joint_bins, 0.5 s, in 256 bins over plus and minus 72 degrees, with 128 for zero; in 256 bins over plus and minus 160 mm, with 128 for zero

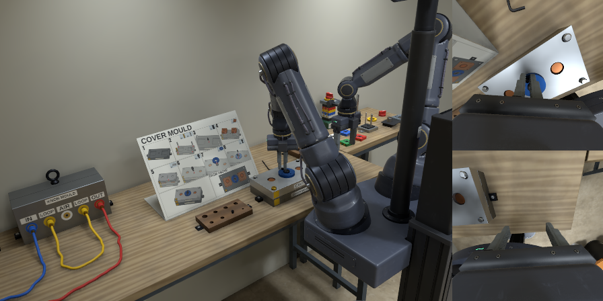R joints -21 10 -2 127 -24 53 34, 319 -158 134, 0 0 -100, 1 -100 0, 77. L joints -21 33 2 110 -27 48 5, 407 79 86, 1 0 -100, -61 -79 0, 9. Torso joints 526. Base. Camera -566 901 732, 78 -47 -41, -54 -84 -7

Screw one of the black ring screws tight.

128 128 128 128 128 128 128 178 120 128 116 127 136 127 175 55 128 128 128 128
